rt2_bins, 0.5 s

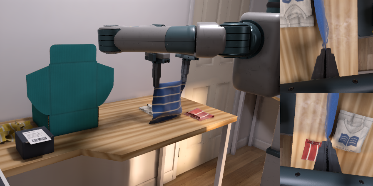R 518 -78 222, 0 6 -100, 100 0 0, 2. L 517 136 223, 0 -6 -100, -100 0 0, 2. Base. Camera -411 1080 547, 71 -64 -27, -66 -75 6

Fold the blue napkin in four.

0 90 128 94 128 128 128 248 89 128 94 128 128 128 246 128 128 128
